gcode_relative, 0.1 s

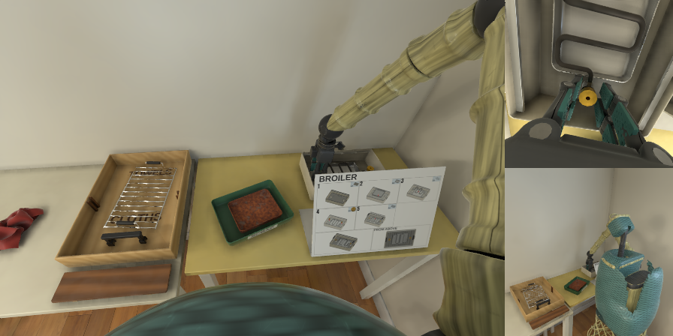R 735 -326 74, -1 0 -100, -100 8 1, 33. Base. Head -4 47. Camera 130 -7 766, 68 -5 -73, -7 -100 0

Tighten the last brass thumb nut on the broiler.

G91 G1 X0.3 Y0.1 Z-0.4 A0.1 B0.2 C11.6 S33.2
